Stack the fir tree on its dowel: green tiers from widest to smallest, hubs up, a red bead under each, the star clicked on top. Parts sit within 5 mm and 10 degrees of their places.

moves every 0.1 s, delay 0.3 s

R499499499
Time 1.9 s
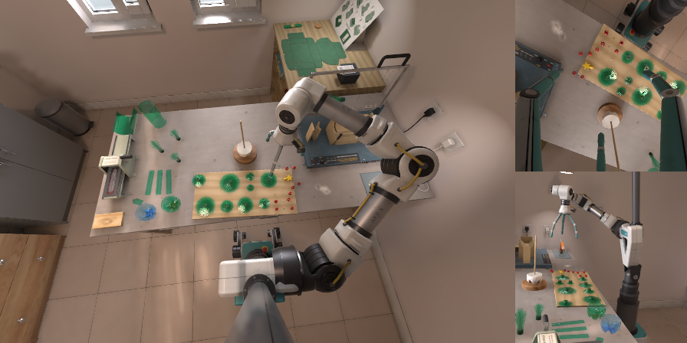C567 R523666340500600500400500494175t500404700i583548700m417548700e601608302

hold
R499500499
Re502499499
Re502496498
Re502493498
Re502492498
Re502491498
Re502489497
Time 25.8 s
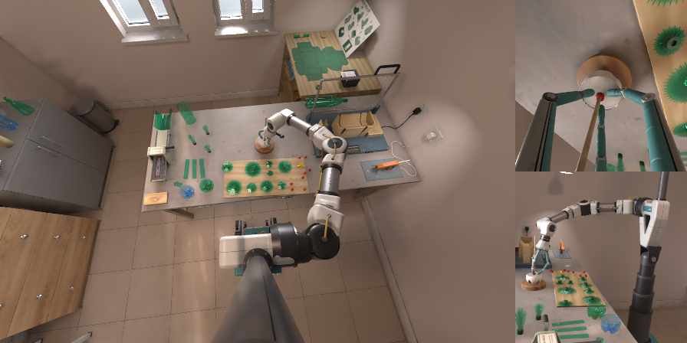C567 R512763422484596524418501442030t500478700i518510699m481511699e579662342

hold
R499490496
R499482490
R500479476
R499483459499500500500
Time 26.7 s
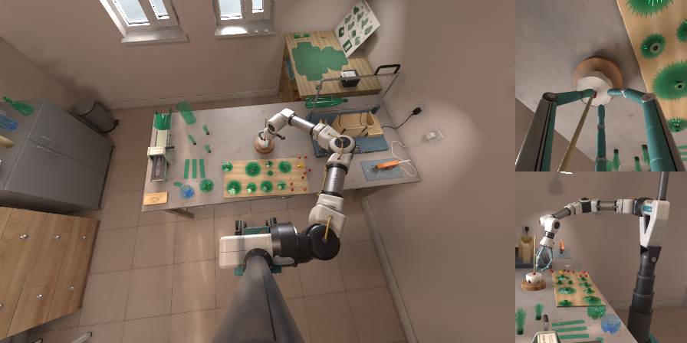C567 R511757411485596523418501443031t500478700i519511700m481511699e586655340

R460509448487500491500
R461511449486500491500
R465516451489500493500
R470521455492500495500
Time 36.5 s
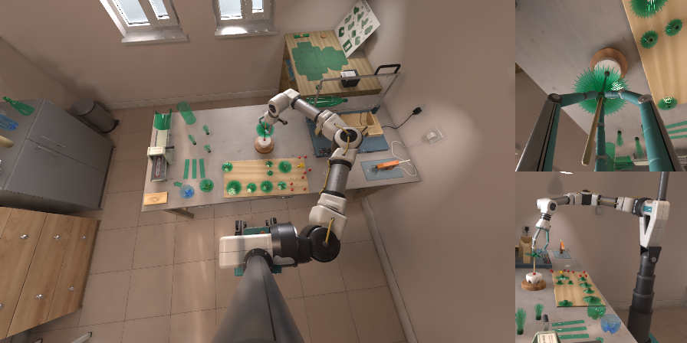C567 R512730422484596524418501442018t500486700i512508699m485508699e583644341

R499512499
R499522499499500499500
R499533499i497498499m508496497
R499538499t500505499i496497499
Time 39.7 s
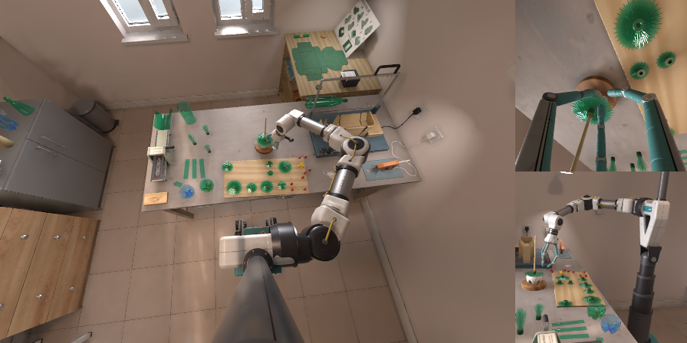C567 R530755407489598518418501442030t500479700i518511699m482511699e598653334

R561512492494500495500
R561512492494500496500
R561512492494500495500e514505488
R560513492493500495500e510506491
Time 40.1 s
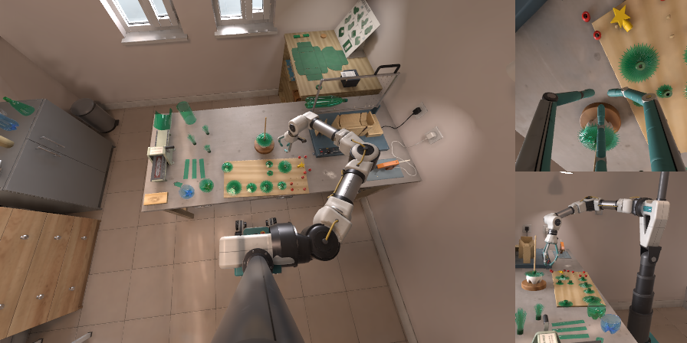C567 R551760403493599510418500442030t500479700i518511699m482511699e605655328

R556517491494500496500e509508491
R551522490e510511490
R541523489e510512490
R529520491500500499500e508513491
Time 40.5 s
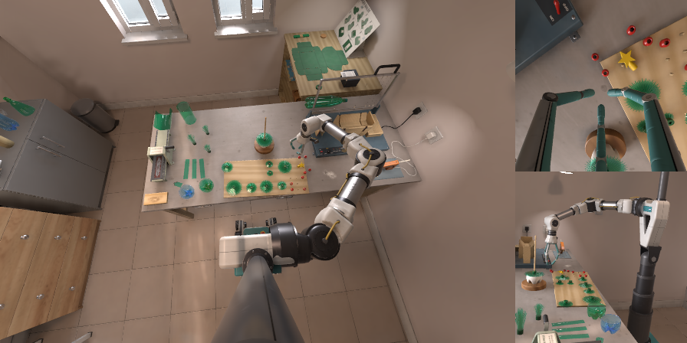C567 R571764401498600502419500442030t500479700i518511699m482511699e609657324

R515512494e504509495
hold
hold
hold
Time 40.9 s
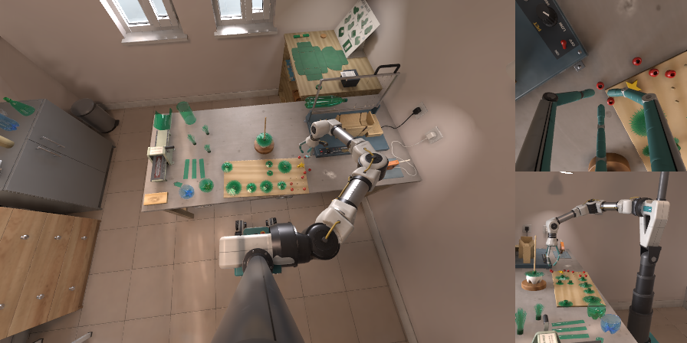C567 R585772397499600500419499442030t500479700i518511699m482511699e612660321

hold
hold
hold
R499505499
R499511499
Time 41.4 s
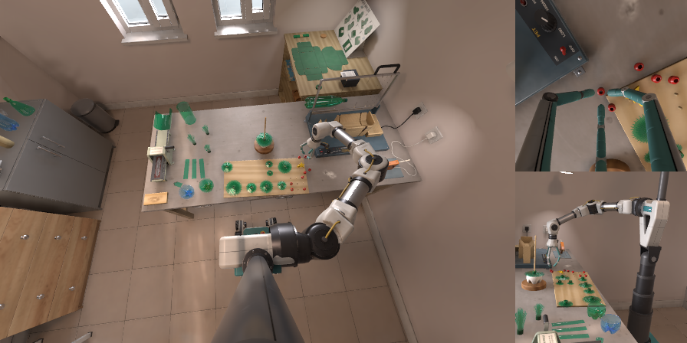C567 R586773397500600500419500442030t500479700i518511699m482511699e612660321

R500517499
R500518499
R500517499
R499515499
R498509499
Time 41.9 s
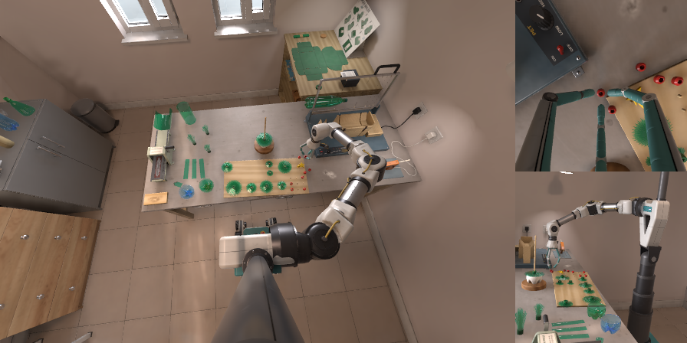C567 R586777397500600500419500442030t500479700i518511699m482511699e611663322

hold
hold
Rt500504499i498499500m502499500
Rt500506499i496497500m503498500
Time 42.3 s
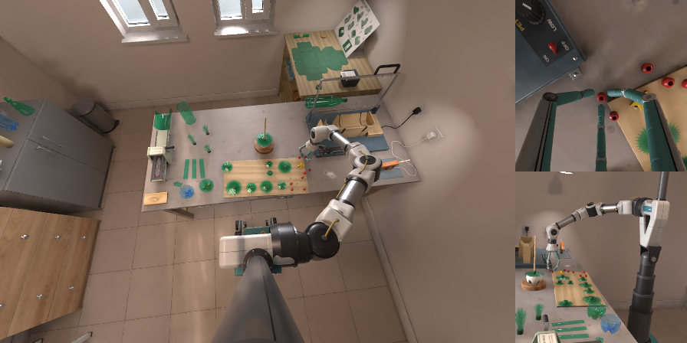C567 R586783397500600500419500442030t500479700i518511699m482511699e610665323

R500499499t500505500m503498500
Rt500504500i496497500m503498500
Rt500504500i496498500m503498500
Rt500505500i496498500m503498500
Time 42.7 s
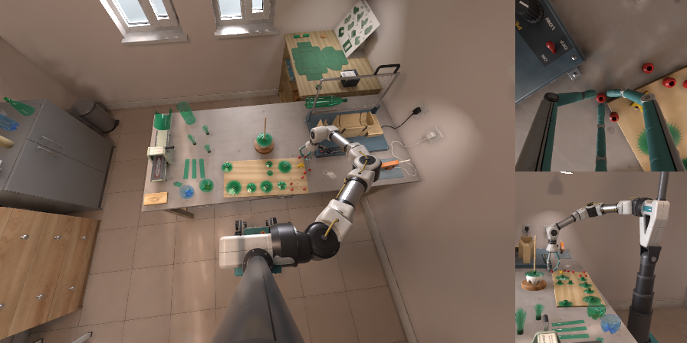C567 R586783397500600500419500442022t500484699i515509699m484509699e610665323

Ri496498500m503498500
Rt500501499i497498499
Rt500505498i492495497m508495497
Rt500509496i487492494m513493494
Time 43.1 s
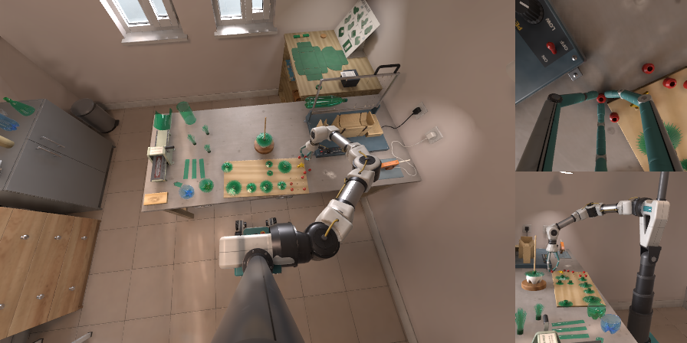C567 R586783397500600500419500442016t500487700i512508700m486508700e610665323

Rt500510496m514493494
Rm512493495
Rm511493496
Ri488492495
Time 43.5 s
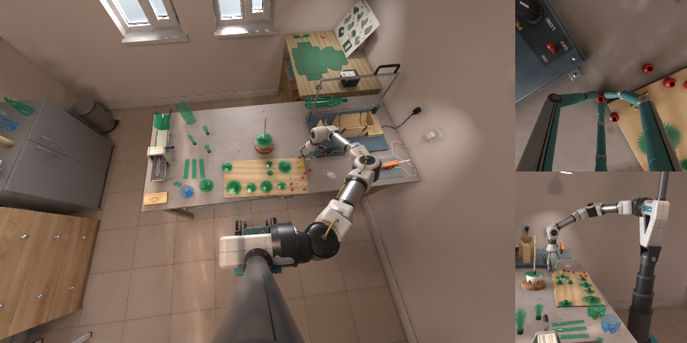C567 R586783397500600500419500442014t500488699i511507699m488507698e610665323

hold
hold
R499488499
R498476499
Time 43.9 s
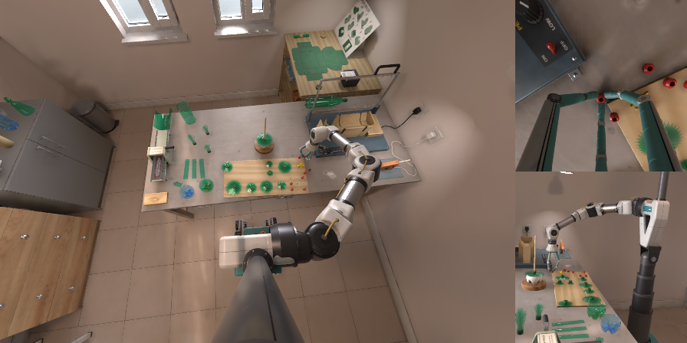C567 R586783397500600500419500442013t500488698i511507699m488507699e610665323

R493459501
R486449502
R476444506
R468445509m511492496
R461446512
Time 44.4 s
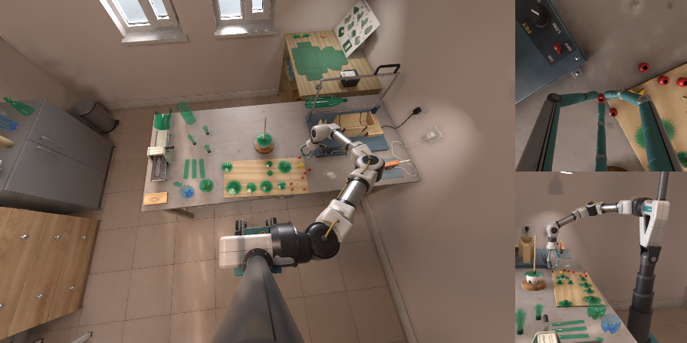C567 R585775398500600500419500442013t500488698i511507699m488507699e612660321

R458447513e483479516
R458448513e480478518
R458448512
R457449512i489491495
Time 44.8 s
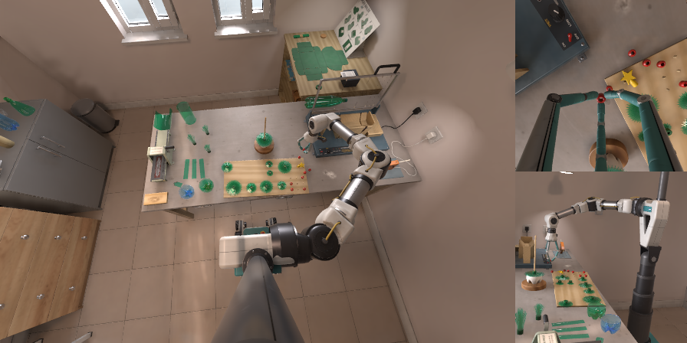C567 R575757401500600501419500442014t500488698i511507699m488507699e609652325

R457448512
R458449512
R458448512
R458448513
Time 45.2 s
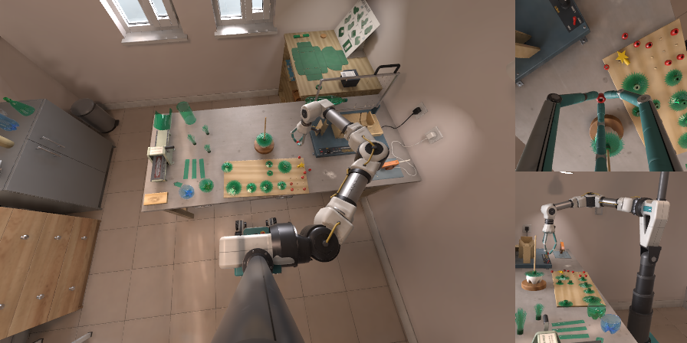C567 R561740406500600500419500442014t500487698i511506699m488507699e602644330

R457448512
R457448512
R457449512
R457449513
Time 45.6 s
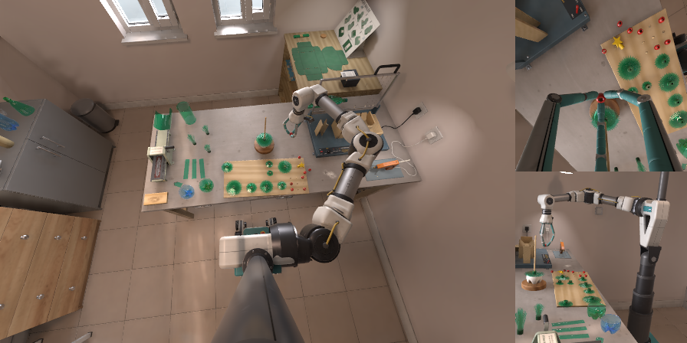C567 R547723410500600500419500442014t500487698i511506699m488507699e593637335

R456451513i489491495m511491495
R452455514
R449463515
R446475515
